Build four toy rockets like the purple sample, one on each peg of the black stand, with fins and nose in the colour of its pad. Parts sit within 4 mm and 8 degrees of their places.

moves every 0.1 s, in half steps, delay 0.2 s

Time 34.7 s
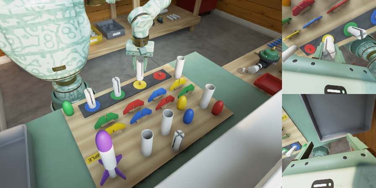C545 R383594312500600499410500457110e314539333 L502618408500600499401500510033e528555476

L501502509
hold
hold
L498520501
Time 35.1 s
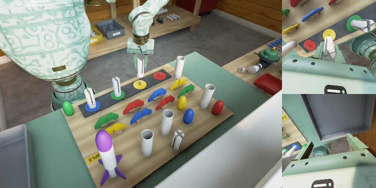C545 R383594311500600499410500457110e314539333 L502619412500600500400500510033e527555479

L498540504
L498544504
L499536503
L500524500
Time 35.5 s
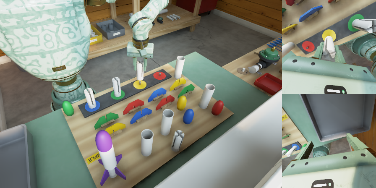C545 R383594311500600499410500457110e314539333 L502626412500600500400500510033e527556478

L498516501
L498516501
L500516500
L501518502
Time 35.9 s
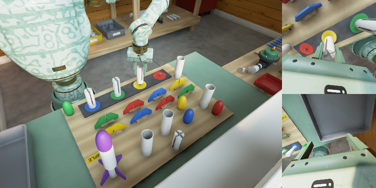C545 R383594311500600499410500457110e314539333 L502631412500600500400500510033e527557478

L499518503
L499510503
hold
hold
